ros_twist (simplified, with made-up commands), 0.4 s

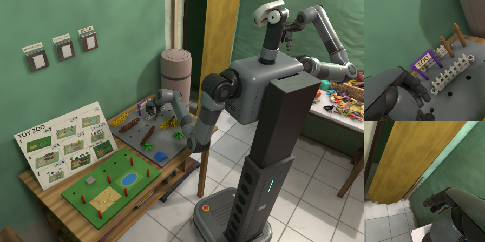R 359 -451 485, 0 -1 -100, 92 -39 0, 96, tips 17 -13 122, 29 106 123, 6 107 125, -18 107 121. L 520 315 112, 0 2 -100, -95 -32 -1, 20, tips 17 -29 123, 25 -65 124, 6 -65 125, -13 -40 67. Base. Camera -659 782 1107, 67 -38 -64, -47 -88 3

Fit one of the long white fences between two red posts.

right_twist: {linear: {x: 0.000, y: 0.000, z: 0.000}, angular: {x: 0.00, y: 0.00, z: 0.00}}
right_gripper: {position: 0.096}
right_thumb: {thumb_x: 0.000, thumb_y: 0.000, thumb_z: 0.000}
right_index: {index_x: 0.000, index_y: 0.000, index_z: 0.000}
right_middle: {middle_x: 0.000, middle_y: 0.000, middle_z: 0.000}
right_ring: {ring_x: 0.000, ring_y: 0.000, ring_z: 0.000}
left_twist: {linear: {x: 0.201, y: -0.103, z: -0.009}, angular: {x: -0.03, y: 0.01, z: -0.04}}
left_gripper: {position: 0.020}
left_thumb: {thumb_x: 0.000, thumb_y: 0.000, thumb_z: 0.000}
left_index: {index_x: 0.000, index_y: 0.000, index_z: 0.000}
left_middle: {middle_x: 0.000, middle_y: 0.000, middle_z: 0.000}
left_ring: {ring_x: 0.000, ring_y: 0.000, ring_z: 0.000}
cmd_vel: {linear: {x: 0.000, y: 0.000}, angular: {z: 0.000}}
